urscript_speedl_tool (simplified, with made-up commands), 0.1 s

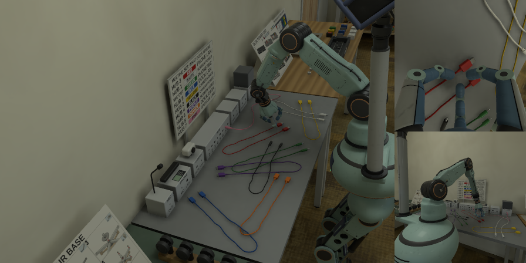R 295 1145 1760, 35 91 20, 83 -21 -52, 25, tips 0 -20 133, 17 10 133, -18 10 133. Base. Camera 1977, -5 55 83, 100 9 0

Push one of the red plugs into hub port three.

speedl(in_tool([0.000, 0.002, 0.011, 0.00, 0.00, 0.00]), a=5)
rq_move(211)
set_thumb([0.000, 0.000, 0.000])
set_index([0.000, 0.000, 0.000])
set_middle([0.000, 0.000, 0.000])
set_base([0.000, 0.000, 0.00])
